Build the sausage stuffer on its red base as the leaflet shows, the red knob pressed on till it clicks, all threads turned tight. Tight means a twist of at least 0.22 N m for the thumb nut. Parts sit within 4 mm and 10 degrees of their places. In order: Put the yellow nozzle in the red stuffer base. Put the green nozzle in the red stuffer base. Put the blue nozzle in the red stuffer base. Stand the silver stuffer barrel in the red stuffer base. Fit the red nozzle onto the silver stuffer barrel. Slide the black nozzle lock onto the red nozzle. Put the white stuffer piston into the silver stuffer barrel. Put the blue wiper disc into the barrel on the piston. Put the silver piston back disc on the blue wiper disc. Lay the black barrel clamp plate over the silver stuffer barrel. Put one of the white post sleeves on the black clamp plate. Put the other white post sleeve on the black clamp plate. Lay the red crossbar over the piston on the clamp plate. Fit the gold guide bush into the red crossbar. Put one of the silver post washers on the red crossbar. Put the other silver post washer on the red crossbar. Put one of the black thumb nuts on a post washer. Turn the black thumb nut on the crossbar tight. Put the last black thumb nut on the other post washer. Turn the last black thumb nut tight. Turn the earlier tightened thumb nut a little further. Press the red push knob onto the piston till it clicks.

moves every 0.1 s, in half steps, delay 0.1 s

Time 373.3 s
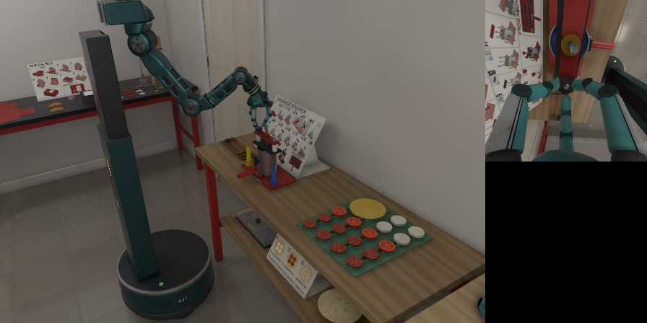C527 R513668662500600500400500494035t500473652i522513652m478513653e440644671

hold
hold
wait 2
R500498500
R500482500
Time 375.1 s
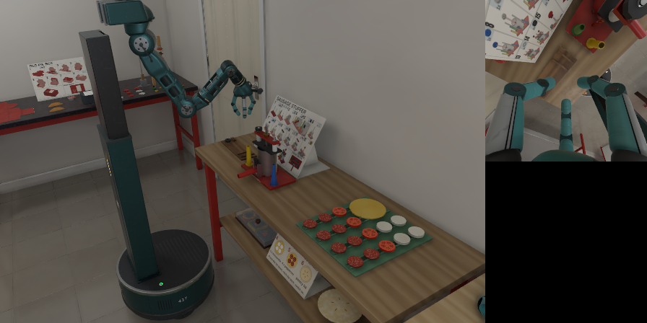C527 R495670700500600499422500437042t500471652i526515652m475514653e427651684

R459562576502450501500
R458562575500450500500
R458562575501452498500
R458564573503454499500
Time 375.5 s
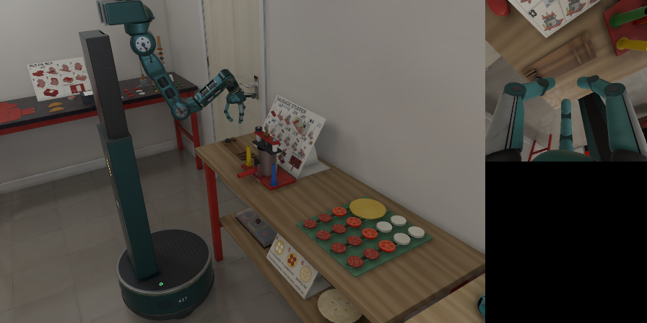C527 R485685719500600499455499410042t500471652i526515652m475514653e419654687

R458566573502456501500
R461566572502460501500
R463566569502464501500
R470564556502472501500
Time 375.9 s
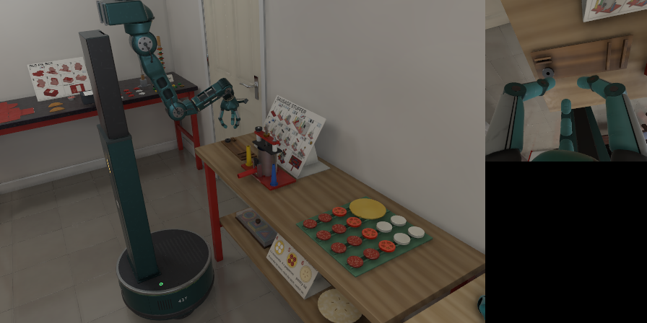C527 R476700735500600499485499401042t500471652i526515652m475515653e415655690

R477558542503480499500
R487544525503486499500
R495532509500492500500
R499520502
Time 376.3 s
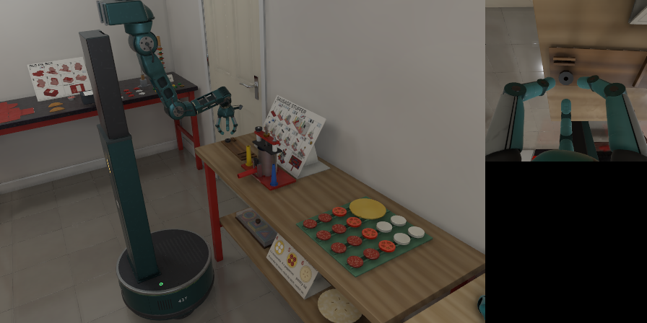C527 R473711741500600499497499400042t500471652i526515652m475515653e415655692

R500512500
hold
hold
hold
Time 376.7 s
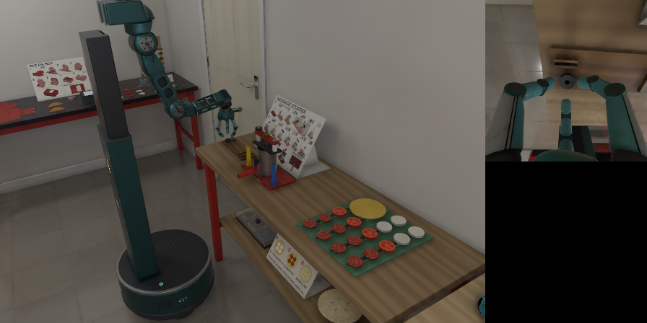C527 R473712741500600500497500400042t500471652i526515652m475515653e415655692

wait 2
R501514498
R499528497
R499534497
R501532498
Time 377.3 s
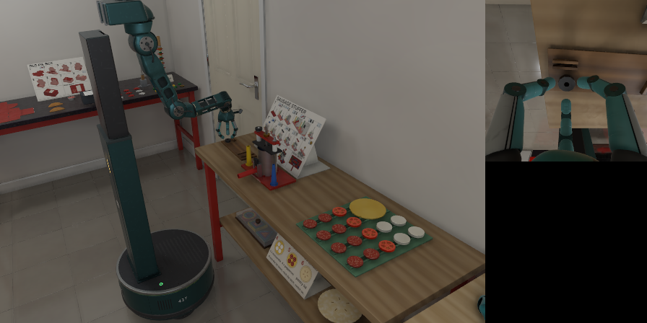C527 R473716741500600500497500400042t500471652i526515652m475515653e415655692

R500522500
R500514500
hold
R500502500
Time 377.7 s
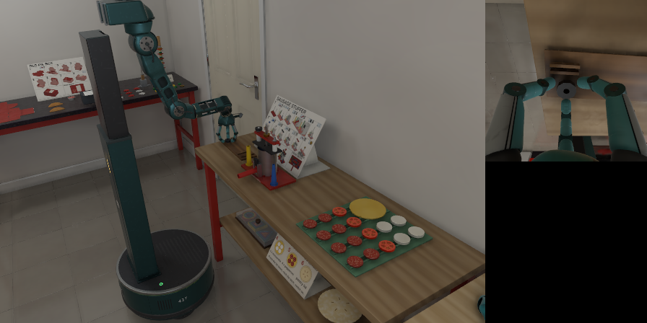C527 R473721741500600500497500400042t500471652i526515652m475515653e415655692

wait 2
Rt500502500i498499500m503498500
Rt500504500i496498500m505497500
hold
Rt500504500i496498500m505497499
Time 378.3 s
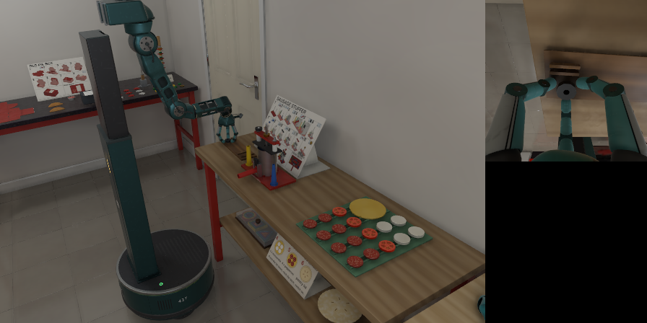C527 R473721741500600500497500400035t500474652i523513652m479512653e415655692

Rt500504500i496498500m505497499
Rt500504500i496498500m505497500
Rt500501499i498499499m502499499
Rt500505498i493496497m507496497
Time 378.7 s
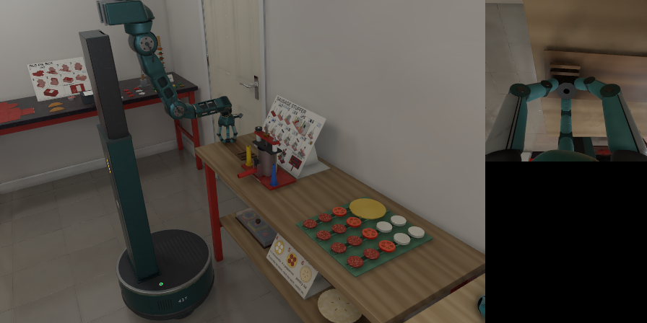C527 R473721741500600500497500400030t500476652i521512653m481511653e415655692

Rt500509496i488493494m512493493
Rt500511496i486492494m514492493
R500496500t500510496
R500482500i488493494
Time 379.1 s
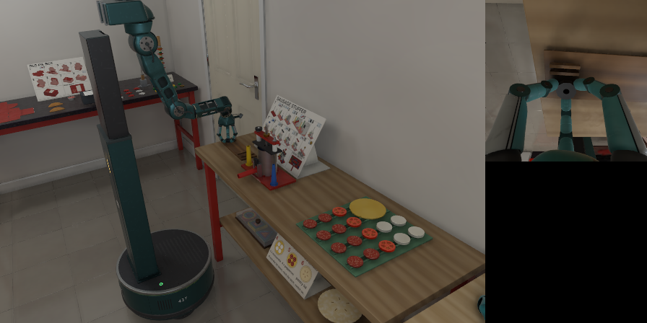C527 R473721741500600500497500400028t500477652i520511652m482511652e415655692

R502464496
R508446481
R515434463500502500500
R525430445500506500500t500509496i490494495m512493494
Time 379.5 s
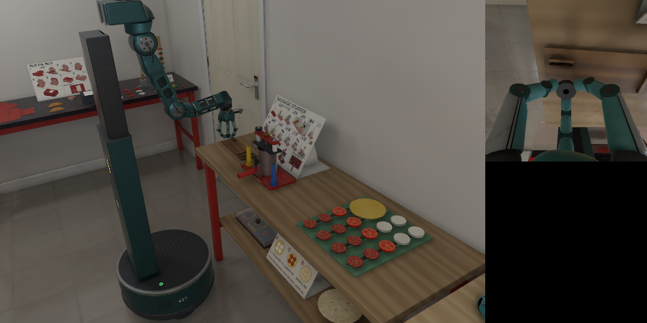C527 R475709737501600500497500400028t500477652i520511652m482511652e415655690

R532430431500508500500t500510496i488493495m513492494
R536432424499508502500i488493494
R536434424499510502500
R539436423499512502500
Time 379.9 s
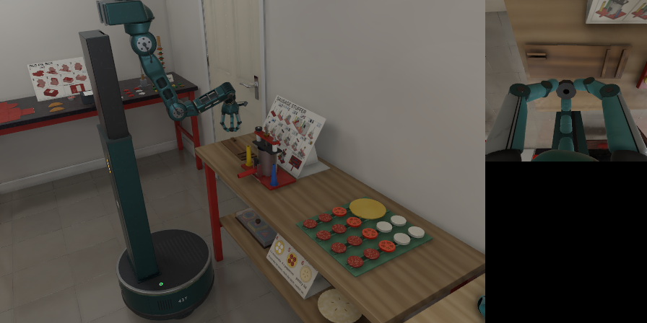C527 R482694721500600501490501401028t500477652i520511652m482511652e418654686

R540438422499512502500
R542436422500512500500
R542438422498512499500
R542440422497514501500
